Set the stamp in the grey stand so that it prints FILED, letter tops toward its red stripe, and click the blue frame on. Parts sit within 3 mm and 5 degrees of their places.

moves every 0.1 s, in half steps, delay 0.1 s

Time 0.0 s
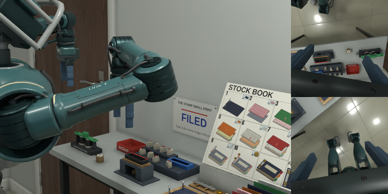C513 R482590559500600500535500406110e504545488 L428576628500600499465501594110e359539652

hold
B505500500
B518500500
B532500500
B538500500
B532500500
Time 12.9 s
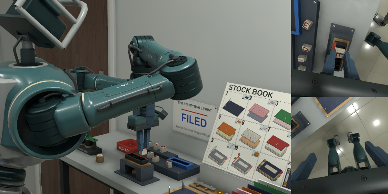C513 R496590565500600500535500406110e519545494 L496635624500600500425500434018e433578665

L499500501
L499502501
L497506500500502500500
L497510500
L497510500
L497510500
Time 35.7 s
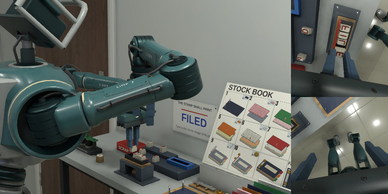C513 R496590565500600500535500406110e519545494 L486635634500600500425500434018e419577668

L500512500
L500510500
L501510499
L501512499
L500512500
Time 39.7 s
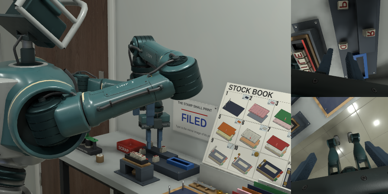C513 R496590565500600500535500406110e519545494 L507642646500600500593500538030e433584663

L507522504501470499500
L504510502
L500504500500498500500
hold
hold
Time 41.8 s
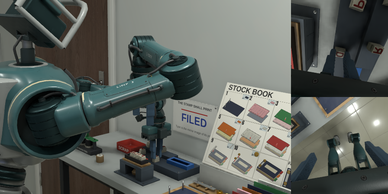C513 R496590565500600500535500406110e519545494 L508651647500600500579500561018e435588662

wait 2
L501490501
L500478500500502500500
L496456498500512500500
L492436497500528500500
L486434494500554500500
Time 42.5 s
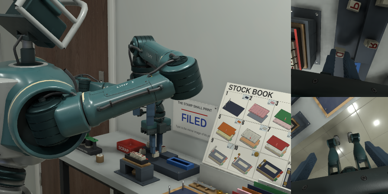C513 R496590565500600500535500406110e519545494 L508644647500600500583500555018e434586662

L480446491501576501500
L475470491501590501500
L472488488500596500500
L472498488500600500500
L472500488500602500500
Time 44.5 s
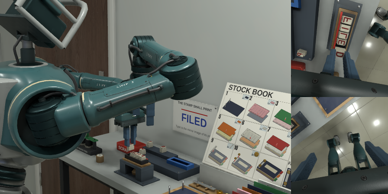C513 R496590565500600500535500406110e519545494 L483635637500600500424500435018e415578669

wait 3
L500504500
L501508499
L501512499
L500512500
L500512500
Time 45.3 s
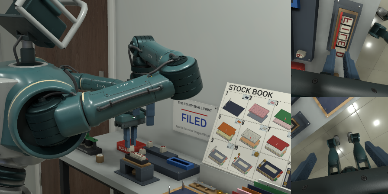C513 R496590565500600500535500406110e519545494 L483637637500600500424500434018e416578669

L500510500
L500510500
L500512500
L500512500
L500512500
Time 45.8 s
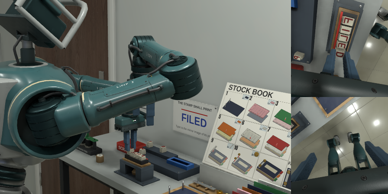C513 R496590565500600500535500406110e519545494 L483640637500600500424500434018e416579669

L500510500
L500506500
L500504500
hold
hold
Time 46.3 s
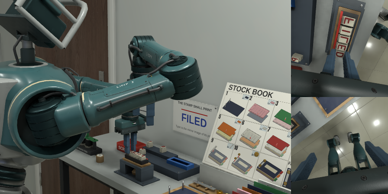C513 R496590564500600500535500406110e519545494 L483642637500600500424500434018e416580669

L500502500500500500512
hold
hold
hold
L500496500
L501488501
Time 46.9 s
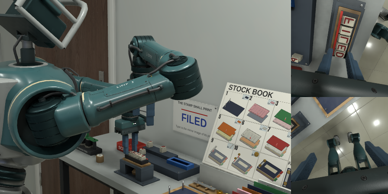C513 R496590565500600500535500406110e519545494 L483642637500600500424500434030e416580669

L507480502
L524480499e523490498
L544486500500498500524
L569494503
L589498504500496500500
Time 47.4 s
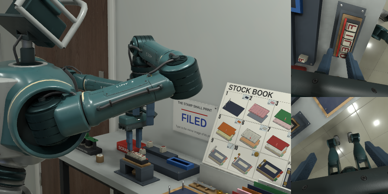C513 R496590565500600500535500406110e519544494 L489638637500600500425500434035e420579668

L598502504500496500500
L599508502500496500500
L599522502500496500500
L596536505
L585546505501498499500
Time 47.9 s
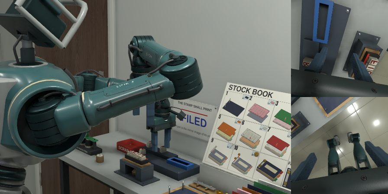C513 R496590565500600500535500406110e519544494 L515640638499600500427499431054e443582659

L566546503501496499500
L542534501
L520518500
L507508502
hold
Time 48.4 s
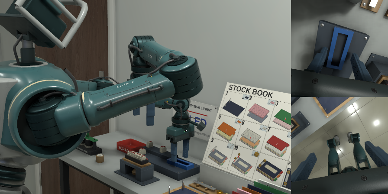C513 R497590564500600500535500406110e519544494 L531649639500600500429500430054e457586648

hold
hold
L500502500
L500508500500502500500
L503516500
L503520500
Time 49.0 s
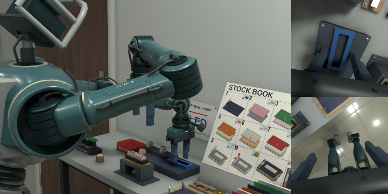C513 R496590565500600500535500406110e519544494 L531650639500600500428500430054e457586647

L500516500
L499510501
hold
hold
L500500500500500500474
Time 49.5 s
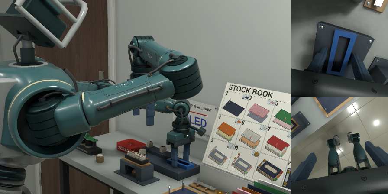C513 R496590565500600500535500406110e519544494 L531654639500600500428500431054e457587646

hold
hold
hold
hold
hold
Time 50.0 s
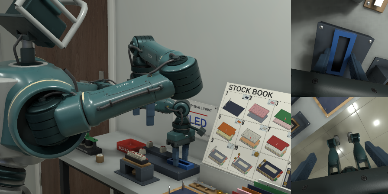C513 R496590565500600500535500406110e519544494 L531654639500600500428500431040e457587646

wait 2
L500492500
L499482499
L492460497
L482442495500502500500
L461436493500502500500
L438440487
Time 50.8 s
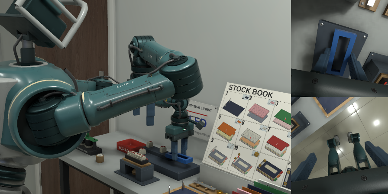C513 R496590565500600500535500406110e519544494 L529646638500600501428501431040e455584650

L421460484499502501500
L410482481499504501500
L404496481500504500500
L406500479501504501500
L413502481
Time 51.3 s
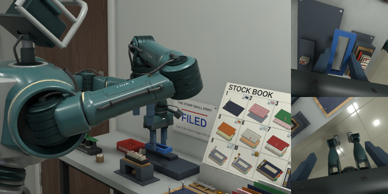C513 R496590565500600500535500406110e519545494 L507637634501600500426501433040e437581662

L424504484499502501500
L447510487499502501500
L468518492e479498507
L486520497
L497516500
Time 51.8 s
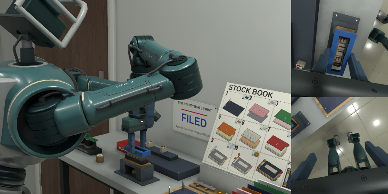C513 R496590565500600500535500406110e519545494 L490639630500600500425500434040e424580667

hold
hold
L500500500
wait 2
L499502501499500499500
L500504503497500497500
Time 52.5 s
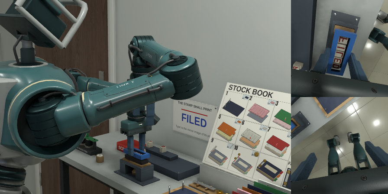C513 R496590565500600500535500406110e519545494 L489641630500600500425500434040e424581667

L500506503497500497500
L500506500
L500506500
L500506500
L501506499
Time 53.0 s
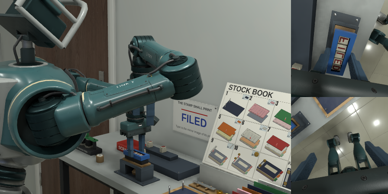C513 R496590565500600500535500406110e519545494 L489643630502600498425500434040e423581667

hold
L500506497501500501500
L500508497501500501500
hold
hold
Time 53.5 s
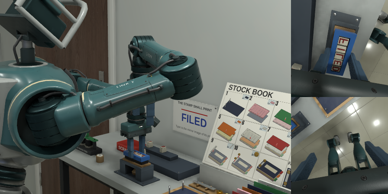C513 R496590564500600500535500406110e519545494 L489644630500600500425500434040e424582667

hold
L501504499
L500510500
L500516500
L500522500
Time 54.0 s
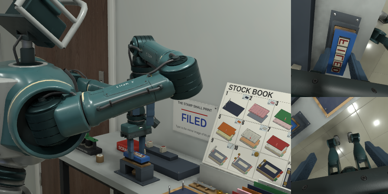C513 R496590564500600500535500406110e519545494 L489644630500600500425500434040e424582667

L500526500
L500528500
L500526500
L500524500
L500516500
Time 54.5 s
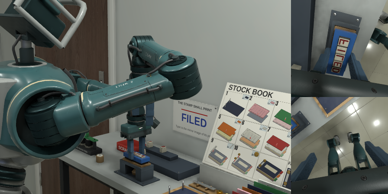C513 R496590564500600500535500406110e519545494 L489645630500600500425500434040e424582667

L500506500
L500500500
L500494500
hold
hold
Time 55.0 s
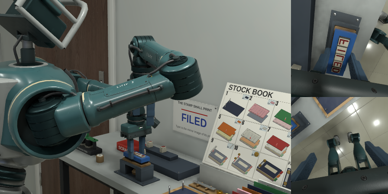C513 R497590565500600500535500406110e519545494 L489644630500600500425500434040e424582667

hold
L500502500
L500504500500500500516
hold
hold
hold
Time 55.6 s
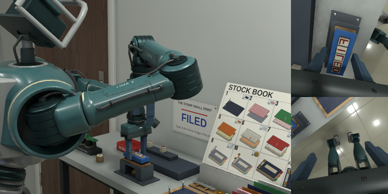C513 R496590565500600500535500406110e519544494 L489644630500600500425500434056e424582667

hold
L500490500
L499476501
L490450504
L479428509500500500524
L467416515
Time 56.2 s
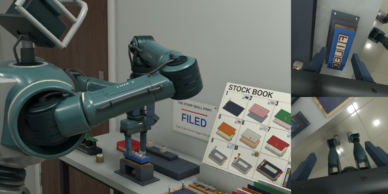C513 R497590565500600500535500406110e519545494 L488639630500600500425500434056e423580667

L461420517501500501500
L473442512
L489468505
hold
L500498500
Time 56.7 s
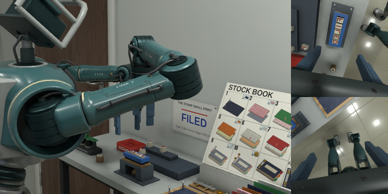C513 R496590565500600500535500406110e519545494 L481621633500600500425500434080e416574669

hold
hold
hold
hold
hold
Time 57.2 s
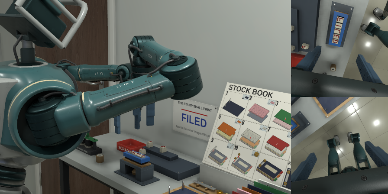C513 R496590565500600500535500406110e519545494 L481621633500600500425500434080e416574669

hold
hold
hold
hold
hold
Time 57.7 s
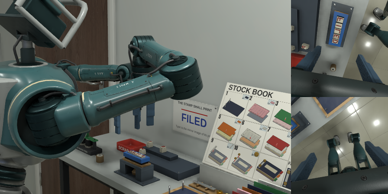C513 R496590565500600500535500406110e519545494 L481621633500600500425500434080e416574669

done
